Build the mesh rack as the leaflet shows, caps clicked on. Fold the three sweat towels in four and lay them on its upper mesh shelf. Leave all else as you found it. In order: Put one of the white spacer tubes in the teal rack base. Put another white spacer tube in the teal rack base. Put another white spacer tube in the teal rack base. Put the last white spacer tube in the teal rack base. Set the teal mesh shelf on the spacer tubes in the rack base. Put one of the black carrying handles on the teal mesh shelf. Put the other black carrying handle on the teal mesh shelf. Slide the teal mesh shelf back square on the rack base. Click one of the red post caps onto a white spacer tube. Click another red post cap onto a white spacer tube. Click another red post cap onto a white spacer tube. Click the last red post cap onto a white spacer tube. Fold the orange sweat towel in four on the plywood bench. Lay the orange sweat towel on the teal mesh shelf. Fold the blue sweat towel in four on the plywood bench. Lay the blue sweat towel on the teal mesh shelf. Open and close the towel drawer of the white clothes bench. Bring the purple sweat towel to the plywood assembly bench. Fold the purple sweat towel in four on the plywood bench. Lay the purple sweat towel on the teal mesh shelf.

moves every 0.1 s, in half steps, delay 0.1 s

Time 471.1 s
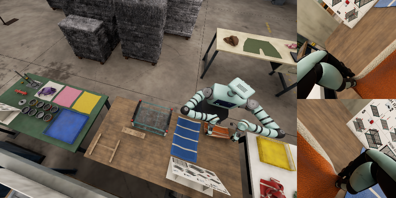C557 R662811346500600500470500405002t513525605i518540605m502537605e597766391 L714801330500600500530500596000t513470605i518458606m502461606e794758333

R501446503 L500458504
R502446505 L500458504
R502444505 L500458504
R502444505 L502458505
R501446507 L502458505
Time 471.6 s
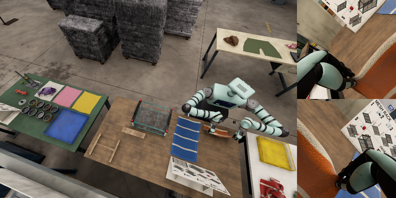C557 R662796346500600500470500405002t513525605i518540605m502537605e597754390 L714790330500600500530500596000t513470605i518458606m502461606e794749334

R501446507 L502458505
R502444505 L499458506
R502446505 L499460506
R502446505e500476504 L502460505
R502446505 L502460505
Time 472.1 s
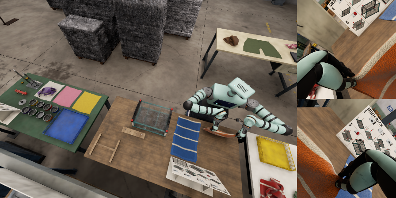C557 R663782347500600500470500405002t513525605i518540605m502537605e598742392 L715779331500600500530500596000t513470605i518458606m502461606e794741335

R500454504 L500464504
R500462504 L500470504
R500474504 L500478504
R500482504 L501486503
R501490503
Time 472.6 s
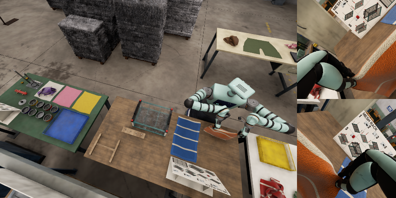C557 R663772348500600500470500405002t513525605i518540605m502537605e599736394 L715772332500600500530500596000t513470605i518458606m502461606e794736337

L499496502
L499496502
hold
hold
hold
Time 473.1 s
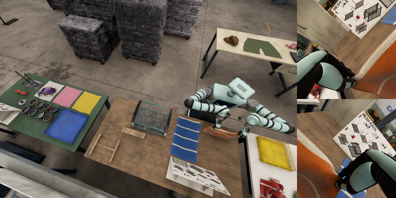C557 R663771348500600500470500405002t513525605i518540605m502537605e599735394 L715771332500600500530500596000t513470605i518458606m502461606e794735337

hold
hold
hold
hold
hold
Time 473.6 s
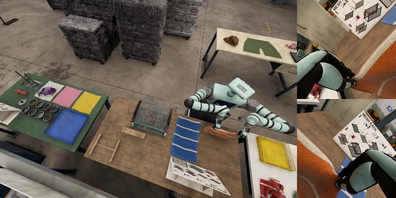C557 R663771348500600500470500405002t513525605i518540605m502537605e599735394 L715771332500600500530500596000t513470605i518458606m502461606e794735337

hold
hold
hold
hold
hold
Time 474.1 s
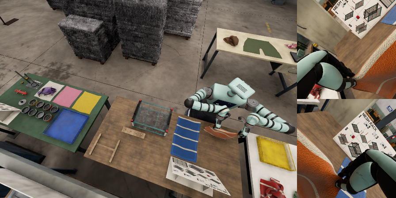C557 R663771348500600500470500405002t513525605i518540605m502537605e599735394 L715772332500600500530500596000t513470605i518458606m502461606e794735337

hold
hold
hold
hold
hold
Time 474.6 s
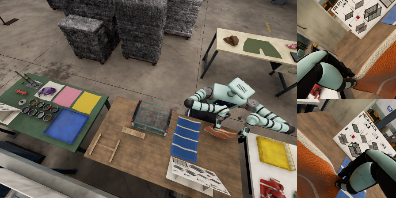C557 R663771348500600500470500405002t513525605i518540605m502537605e599735394 L715772332500600500530500596000t513470605i518458606m502461606e794735337

hold
hold
hold
hold
hold
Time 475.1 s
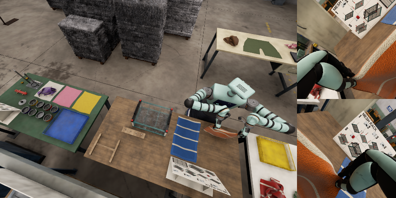C557 R663771348500600500470500405002t513525605i518540605m502537605e599735394 L715772332500600500530500596000t513470605i518458606m502461606e794735337

hold
hold
hold
hold
R498504499 L499504497e496516494
R498514495 L499514493e495526491
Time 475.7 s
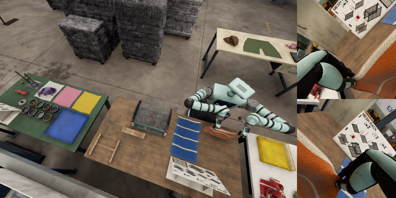C557 R663771348500600500470500405002t513525605i518540605m502537605e599735394 L715772332500600500530500596000t513470605i518458606m502461606e794735337

R497526488 L496526485
R496536485 L493534480
R495542482 L493540480
R493542480 L492540477
R494542478498500499500 L493542475
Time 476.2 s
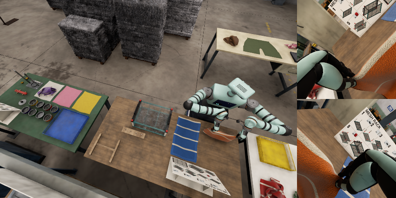C557 R661780344500600501470501405002t513525605i518540605m502537605e598742392 L713780327500600500530500596000t513470605i518458606m502461606e793743335

R494542478 L493540475
R492540477e499552493 L492538473
R491538475 L490538472
R490538472 L490540472
R490538472 L492540473
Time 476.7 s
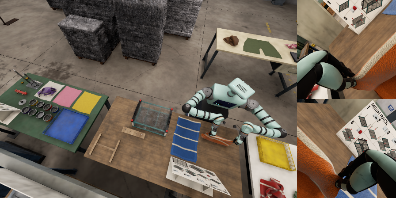C557 R659792337500600500470500405002t513525605i518540605m502537605e598754390 L711792319500600500530500596000t513470605i518458606m502461606e792754333

R492538473 L492538473
R492536473 L490538472
R490536472 L490538472
R491536470 L491536470
R491536470 L491536470
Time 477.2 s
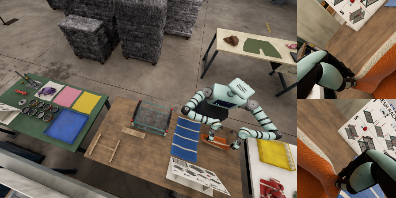C557 R656804328500600500470500405002t513525605i518540605m502537605e599764389 L708804310500600501530499596000t513470605i518458606m502461606e790764332

R490536472 L491536470
R491536470 L491536470
R489536469 L489536469
R489534469 L489536469
R491534470 L491534470
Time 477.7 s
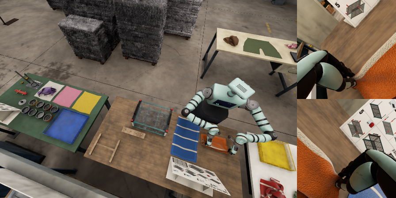C557 R654815319500600500470501405002t513525605i518540605m502537605e601773388 L705815301500600500530499596000t513470605i518458606m502461606e787772332

R494528473 L492528473
R493520480 L493522480
R495514487 L497514488
R497508492 L497506492
L499502497
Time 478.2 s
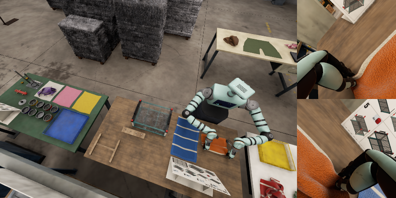C557 R651823312500600500470500405001t513525605i518540605m502537605e604777387 L703823294500600500530500596000t513470605i518458606m502461606e784777332

hold
hold
hold
R497494497 L499494497
R497492492 L498490490
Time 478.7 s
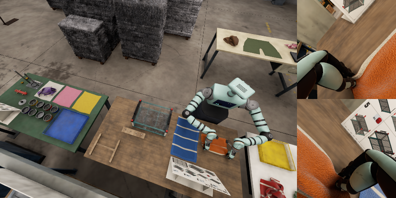C557 R651823311500600500470500405001t513525605i518540605m502537605e604778386 L703823293500600500530500596000t513470605i518458606m502461606e783777332

R496488485 L496488485
R494484478 L493484480
R493486475 L491486475
R491492475 L492492473
R491498475 L492498473
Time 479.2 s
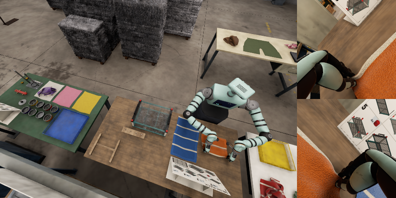C557 R649821305500600500470500405001t513525605i518540605m502537605e606776384 L701821287500600500530500596000t513470605i518458606m502461606e781776331

R491502475 L491502475
R492502477 L492504477
R495502482 L495504482
R496502489 L498502490
R498500495 L498500495
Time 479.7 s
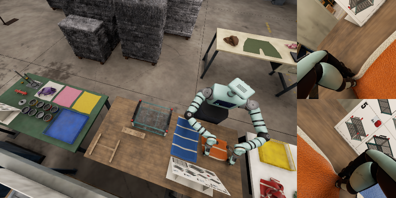C557 R647822299500600500470500405001t513525605i518540605m502537605e609777382 L699823280500600500530500596000t513470605i518458606m502461606e776777331

hold
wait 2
Rt501520493i498488494m501497497 Lt502480492i498513494m502505497
Rt500508498i500503500m500508501 Lt501494497i500498500m501493500
Rt499493500i500518501m500523501 Lt500511499i500483501m500479500
Rt499487500i499522500m500523501 Lt500517500i500479501m500477500
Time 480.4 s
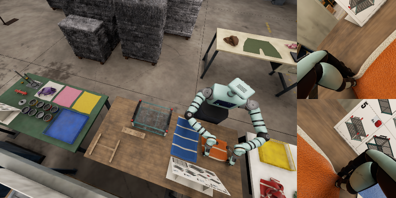C557 R647822298500600500470500405003t514526604i519542605m502539605e609777382 L699823280500600500530500596000t513470605i519457606m503459606e776777331

Rt499485500i498520499m501516500 Lt500519500i499480499m501483499
Rt500491500i499512499m501511499 Lt500511500m501490499
Rt500497500m501506500 Lt500504500i499496499
Ri500501500
hold
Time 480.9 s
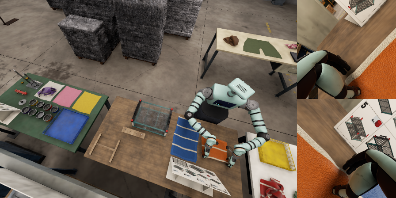C557 R647822298500600500470500405040t513513604i517566605m503565605e609777382 L699823280500600500530500596040t513487604i518434605m504435605e776777331

hold
R502498501
hold
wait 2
R501482503 L499484502
R500468504 L499470502
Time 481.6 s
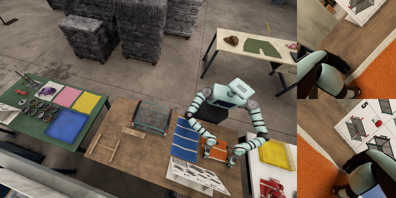C557 R647823298500600500470500405040t513513604i517566605m503566605e610777382 L699823280500600500530500596040t513487605i517435606m504434605e776777331

R505454509500494500500 L498454504500504500500
R510448513500488500500 L495448507500512500500
R517464516500480500500 L490462509500518500500
R520484519500476500500 L487482510500522500500
R523494523500474500500 L485492509500526500500
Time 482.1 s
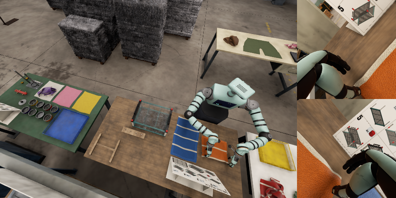C557 R649813300500600500479500402040t513513604i517566605m503566605e607773382 L697813280500600500537500593040t513487605i517435606m504434605e776772330

R523496523500474500500 L485496509500526500500
R521496522500474500500 L484496511500524500500
R523496523500474500500 L486496512500524500500
R523496523500474500500 L487496510500526500500
R523496523500474500500 L485496509499526502500
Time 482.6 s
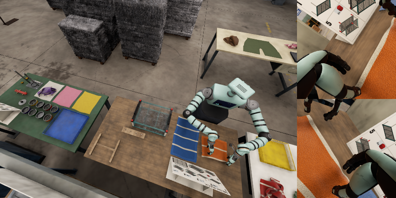C557 R655812306500600500504500400040t513513604i517566605m503566605e604774385 L693813283501600500558500581040t513487605i517435606m504434605e776773330

R522496520501474498500 L485496509499524502500
R522496520501474498500 L484496511502524501500
R523496523500474500500 L486496512500526500500
R523496523500474500500 L487496510500526500500
R523496523500474500500 L487496510500526500500
